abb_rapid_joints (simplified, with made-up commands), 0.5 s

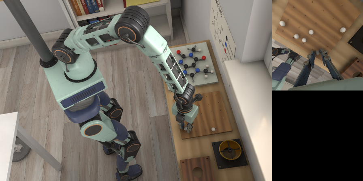R joints 49 54 -2 104 4 23 -82, 335 -362 35, 0 1 -100, 47 -88 -1, 24. Torso joints 420. Base. Camera 30 -906 1260, 13 57 -81, 88 -44 -16
MoveAbsJ [48.5,54.4,-1.9,103.5,4.5,22.6,-82.1], v10, fine, tool0;
g_MoveTo 24.2;
Set_torso [420.2];
Set_base [0.0,0.0,0.0];

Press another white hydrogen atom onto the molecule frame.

g_MoveTo 0.2;
Set_base [-0.1,-0.1,0.0];
